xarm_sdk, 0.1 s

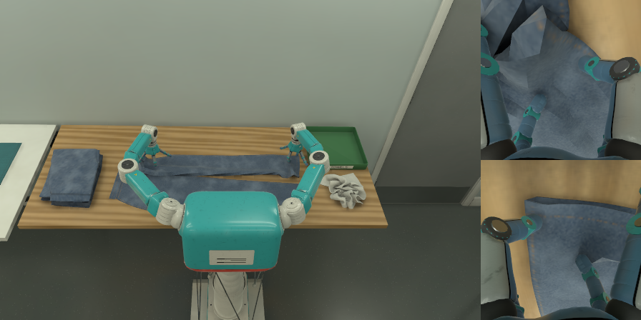R 609 -373 29, 0 -1 -100, -70 71 -1, 53, tips 0 -34 123, 93 0 111, 0 33 123, -95 0 110. L 575 426 30, 0 0 -100, 96 29 0, 51, tips 0 32 123, 90 0 114, 0 -32 123, -94 0 110. Base. Camera -1010 53 1643, 70 -5 -71, -3 -100 4
right.set_servo_cartesian([609.1, -373.2, 29.0, -179.6, -0.6, -135.3])
right.set_gripper_position(360)
right.move_thumb(0.0, -33.7, 123.3)
right.move_index(93.2, 0.0, 111.2)
right.move_middle(0.0, 33.2, 122.9)
right.move_ring(-94.5, 0.0, 110.1)
left.set_servo_cartesian([575.3, 426.2, 30.0, -179.7, 0.1, 107.0])
left.set_gripper_position(345)
left.move_thumb(0.0, 32.2, 122.9)
left.move_index(90.2, 0.0, 113.7)
left.move_middle(0.0, -32.5, 123.3)
left.move_ring(-94.4, 0.0, 110.3)
base.move(0.0, 0.0, 0.0)

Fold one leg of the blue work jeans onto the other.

right.set_servo_cartesian([609.0, -373.0, 21.4, -179.6, -0.6, -135.2])
right.set_gripper_position(361)
right.move_thumb(0.0, -34.1, 123.5)
right.move_index(96.4, 0.0, 108.4)
right.move_middle(0.0, 33.5, 123.0)
right.move_ring(-96.5, 0.0, 108.1)
left.set_servo_cartesian([575.1, 426.3, 23.4, -179.8, 0.1, 106.9])
left.set_gripper_position(348)
left.move_thumb(0.0, 32.3, 122.9)
left.move_index(94.3, 0.0, 110.0)
left.move_middle(0.0, -32.8, 123.4)
left.move_ring(-96.2, 0.0, 108.5)
base.move(0.2, 0.0, 0.0)
